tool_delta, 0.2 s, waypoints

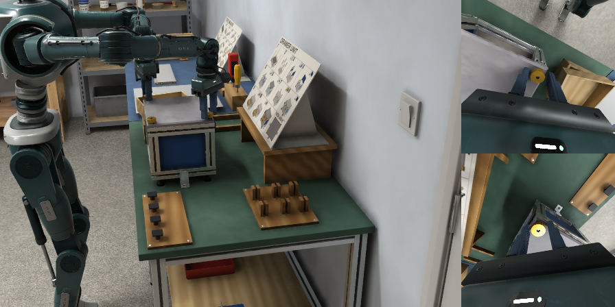R -77 587 1637, 0 100 0, -56 0 -83, 37. L -298 588 1829, 0 100 0, -39 0 92, 37. Base. Camera 1641, -1 41 91, 100 2 0

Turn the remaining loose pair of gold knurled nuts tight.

R500500500500500442500 L500500500500500441500 B500500500
